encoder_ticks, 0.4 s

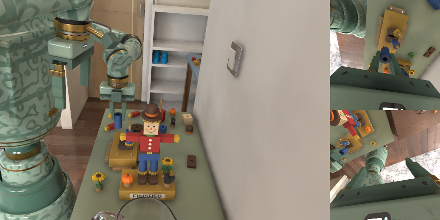R joints 124 57 -94 121 -107 125 -159, 361 -243 394, -9 0 -100, 0 -100 0, 110. L joints 78 15 -82 107 115 -121 52, 386 7 189, 1 -1 -100, 98 18 0, 26. Torso joints 340. Base. Camera 604 -717 635, -7 88 -48, 99 12 8
3464,2700,977,3424,835,3475,244,110,2938,2220,1117,3271,3353,674,2635,26,340,0,0,2048

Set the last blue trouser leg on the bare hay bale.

3465,2699,977,3424,835,3476,243,110,2944,2298,1142,3294,3375,667,2574,20,340,0,0,2048
